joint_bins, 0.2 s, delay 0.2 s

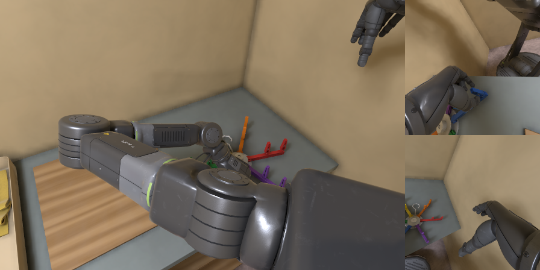R joints 126 9 -83 84 -92 97 -106, 435 45 505, -1 0 -100, 100 0 -1, 96, tips 15 -12 123, 21 106 124, 4 106 125, -13 107 122, -28 104 102. L joints 56 75 -83 119 104 -50 -64, 288 235 66, 0 -1 -100, 5 100 -1, 14, tips 15 -26 124, 15 -68 125, 6 -43 74, -10 -40 66, -21 -39 59. Torso joints 387. Base. Camera -176 200 741, 69 21 -69, 33 -94 4

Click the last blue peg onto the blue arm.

128 128 128 128 128 128 128 255 128 128 128 128 128 128 128 128 128 128 128 128 128 128 128 133 129 137 107 137 126 137 39 128 128 128 128 128 128 128 128 128 128 128 128 128 128 128 128 128 128 128
